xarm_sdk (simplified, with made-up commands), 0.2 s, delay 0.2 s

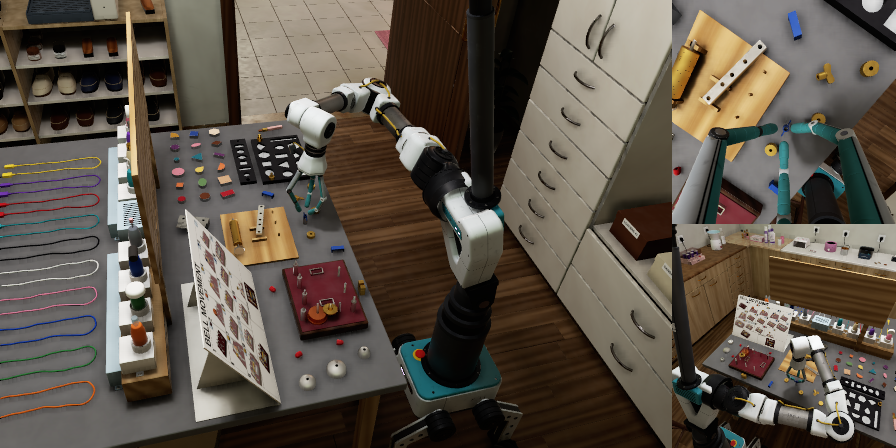R 427 -335 64, 11 1 -99, -99 -7 -11, 24, tips 0 -18 199, 16 10 199, -16 9 199. Base. Camera 758 982 1228, -23 -71 -67, -96 26 6
arm.set_servo_cartesian([427.4, -335.2, 64.0, -173.7, 0.0, -85.9])
arm.set_gripper_position(116)
arm.move_thumb(0.0, -17.9, 199.2)
arm.move_index(15.9, 9.5, 199.2)
arm.move_middle(-16.0, 9.2, 199.3)
base.move(0.0, 0.0, 0.0)

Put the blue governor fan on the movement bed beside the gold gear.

arm.set_servo_cartesian([426.3, -335.8, 35.9, -174.5, 0.0, -85.0])
arm.move_thumb(0.0, -18.1, 199.3)
arm.move_index(15.9, 9.6, 199.1)
arm.move_middle(-15.7, 9.6, 199.3)
